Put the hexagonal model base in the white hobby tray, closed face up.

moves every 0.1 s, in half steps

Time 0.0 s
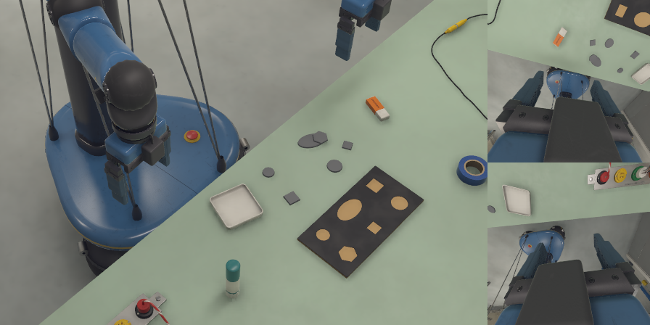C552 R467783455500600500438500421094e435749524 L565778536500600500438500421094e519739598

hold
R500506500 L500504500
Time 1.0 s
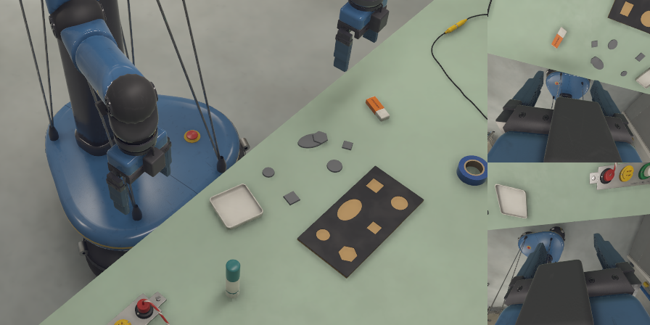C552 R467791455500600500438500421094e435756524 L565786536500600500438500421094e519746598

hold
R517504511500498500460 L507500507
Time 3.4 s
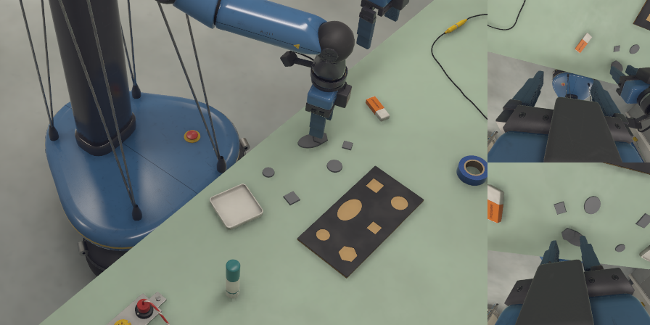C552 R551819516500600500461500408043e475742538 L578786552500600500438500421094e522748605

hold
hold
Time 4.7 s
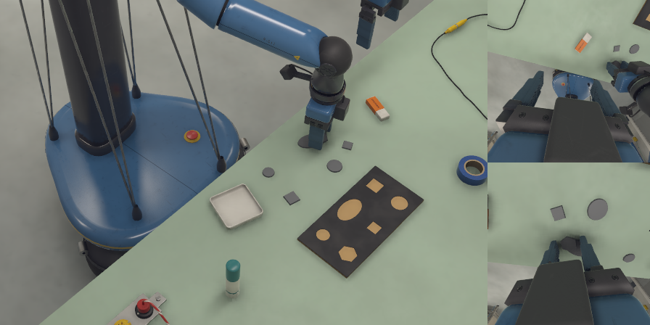C552 R551827516500600500461500408043e480739537 L578786552500600500438500421094e522748605

hold
hold
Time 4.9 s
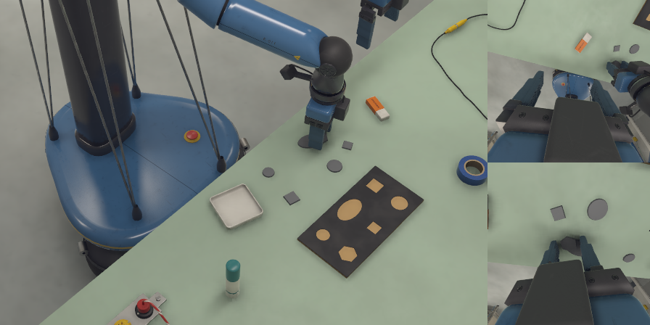C552 R551827516500600500461500408042e480738537 L578786552500600500438500421094e522748605

hold
hold
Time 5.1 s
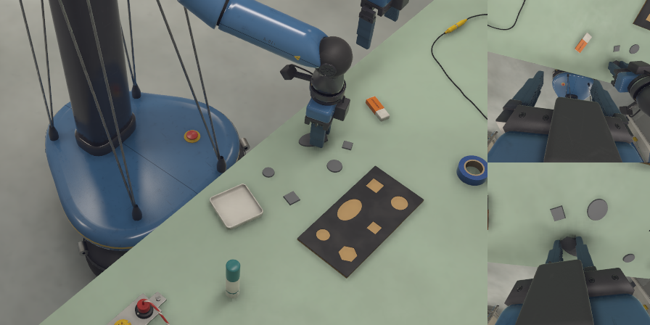C552 R551827516500600500461500408029e480738537 L578786552500600500438500421094e522748605

hold
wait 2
R500490500500500500504
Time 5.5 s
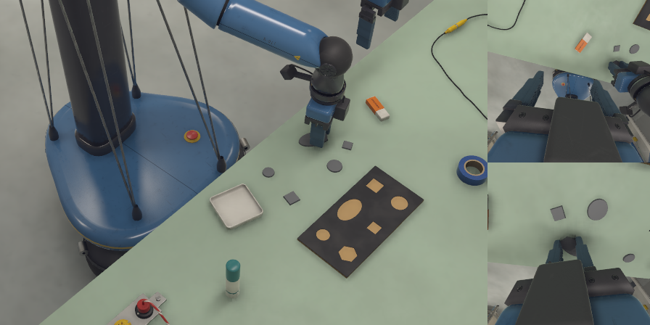C552 R551827516500600500461500408028e480738537 L578786552500600500438500421094e522748605

R499478499
R493462493
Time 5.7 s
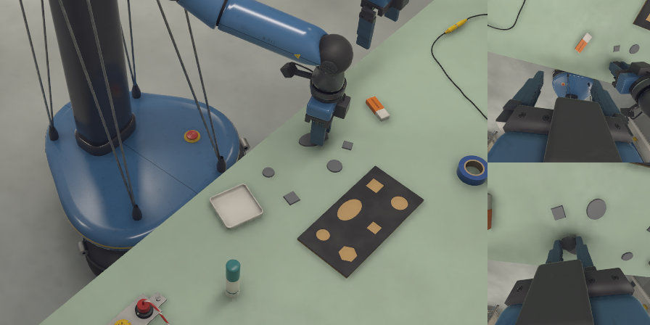C552 R551825516500600500461500408029e478740537 L578786552500600500438500421094e522748605

R486454489
R490468493
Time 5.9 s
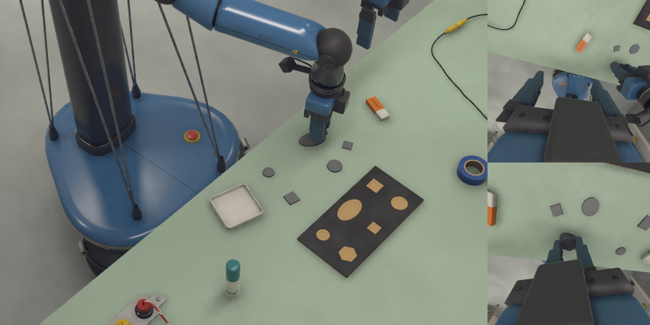C552 R549820515500600500461501408029e475743538 L578786552500600500438500421094e522748605

hold
R499500499
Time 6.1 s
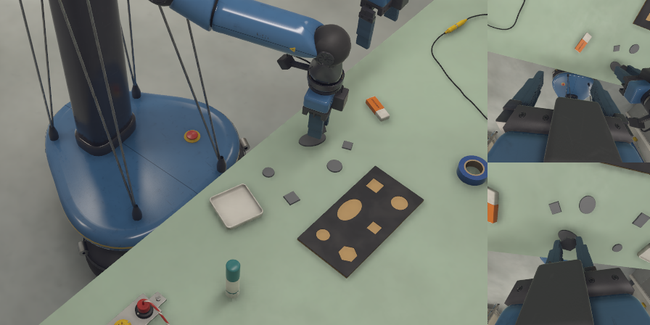C552 R549819514500600501461501408029e474743538 L577786552500600500438500421094e522748605

hold
R499498499
